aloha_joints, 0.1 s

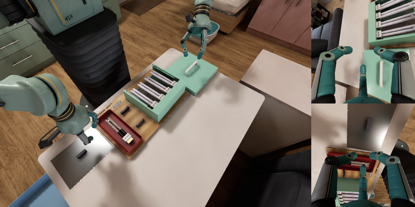R joints 108 50 -118 100 -106 87 42, 499 -301 116, 0 1 -100, -93 36 0, 36, tips 0 -26 147, 22 13 147, -23 13 147. L joints 96 56 -101 94 -75 47 -144, 601 212 186, 39 -63 -67, -89 -44 -11, 60, tips 0 38 146, 33 -19 146, -33 -19 147. Torso joints 275. Base. Camera 805 -278 610, -34 39 -86, 76 65 -1
[1.669, 0.984, -1.762, 1.640, -1.307, 0.812, -2.518, 0.42, 0.000, 0.038, 0.146, 0.033, -0.019, 0.146, -0.033, -0.019, 0.147, 1.883, 0.872, -2.058, 1.754, -1.853, 1.527, 0.733, 0.25, 0.000, -0.026, 0.147, 0.022, 0.013, 0.147, -0.023, 0.013, 0.147, 0.275, 0.000, 0.000, 0.000]

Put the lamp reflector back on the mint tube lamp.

[1.670, 0.985, -1.762, 1.641, -1.307, 0.814, -2.519, 0.42, 0.000, 0.038, 0.147, 0.033, -0.019, 0.147, -0.033, -0.019, 0.147, 1.870, 0.951, -2.111, 1.717, -1.868, 1.492, 0.435, 0.26, 0.000, -0.026, 0.147, 0.023, 0.013, 0.147, -0.023, 0.013, 0.147, 0.275, 0.000, 0.000, 0.000]
